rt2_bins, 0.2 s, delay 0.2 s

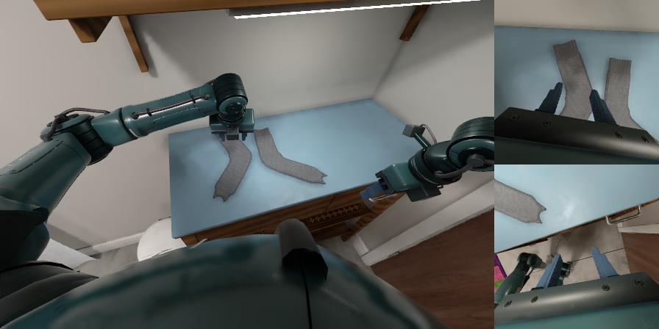R 405 -241 223, 19 14 -97, 40 -92 -5, 55. L 524 149 226, 40 13 -91, 27 -96 -1, 52. Base. Head 12 50. Camera 105 16 612, 63 14 -76, 21 -98 0

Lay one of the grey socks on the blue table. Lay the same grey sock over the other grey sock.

0 150 162 125 133 116 151 171 155 103 124 127 126 160 172 128 128 128 128 128
